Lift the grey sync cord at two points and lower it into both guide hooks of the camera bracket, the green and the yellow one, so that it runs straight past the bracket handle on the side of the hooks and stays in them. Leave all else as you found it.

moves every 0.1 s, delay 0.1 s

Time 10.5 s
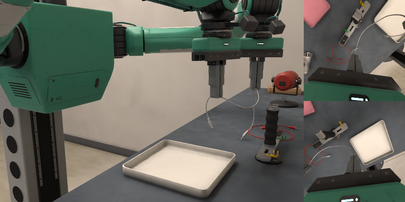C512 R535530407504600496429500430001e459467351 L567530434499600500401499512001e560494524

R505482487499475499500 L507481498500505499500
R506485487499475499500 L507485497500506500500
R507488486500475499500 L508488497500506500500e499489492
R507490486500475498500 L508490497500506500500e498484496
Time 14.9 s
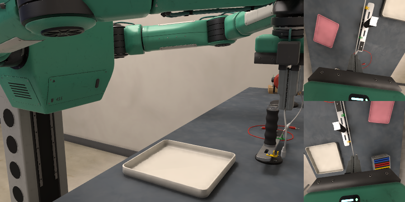C512 R560537378504600506586500448000e466486352 L588536424500600500415500552001e559495512

R491533499495501503500e503514501 L493533503
R493522499497501502500 L495523503
R495510499 L497511503
hold
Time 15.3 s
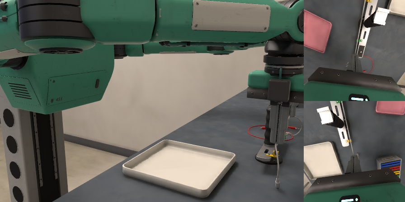C512 R557550378500600501586500448000e466490351 L586549425500600500415500552001e559500514

hold
hold
R498500498
hold
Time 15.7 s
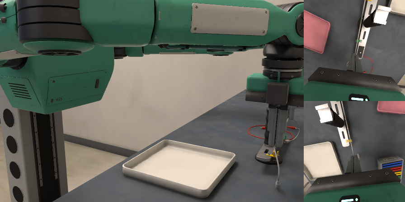C512 R557550378501600501586500448000e466491351 L586550425500600500415500552001e559500514

hold
hold
hold
hold
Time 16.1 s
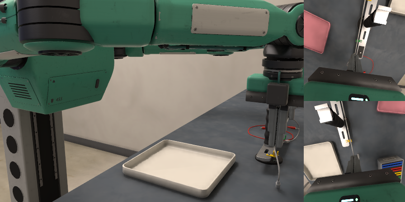C512 R557550378501600501586500448000e466491351 L586550425500600500415500552001e559500514

hold
hold
hold
hold
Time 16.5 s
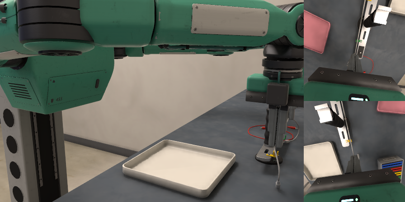C512 R557550378501600501586500448000e466491351 L586550425500600500415500552001e559500514

hold
hold
hold
hold
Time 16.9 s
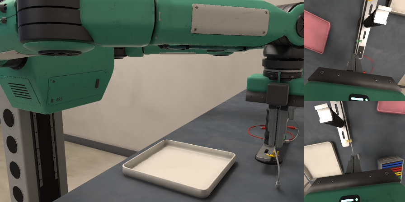C512 R557550378501600501586500448000e466491351 L586550425500600500415500552001e559500514

hold
hold
hold
hold
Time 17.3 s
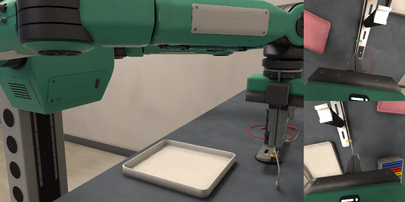C512 R557550378501600501586500448000e466491351 L586550425500600500415500552001e559500514

hold
hold
hold
R497503499 L500503502
